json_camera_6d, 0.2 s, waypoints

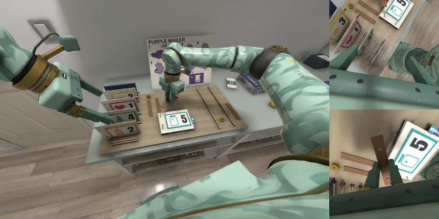R 26 -47 551, -4 71 71, 71 51 -48, 21. L -183 -15 319, 40 37 84, 51 67 -54, 110. Base. Head -21 51. Camera 506, 0 -63 -78
{"right": {"position": [0.026, -0.047, 0.551], "rotation": [0.700, -0.484, 0.525, 0.713, 0.514, -0.477], "gripper": 0.021}, "left": {"position": [-0.183, -0.015, 0.319], "rotation": [0.760, -0.645, -0.081, 0.512, 0.671, -0.536], "gripper": 0.110}, "base": [0.000, 0.000, 0.000], "head": [-0.366, 0.894]}

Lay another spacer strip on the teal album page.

{"right": {"position": [0.012, -0.028, 0.526], "rotation": [0.436, -0.615, 0.656, 0.899, 0.327, -0.291], "gripper": 0.000}, "left": {"position": [-0.183, -0.015, 0.319], "rotation": [0.760, -0.645, -0.081, 0.512, 0.671, -0.536], "gripper": 0.110}, "base": [0.000, 0.000, 0.000], "head": [-0.365, 0.894]}
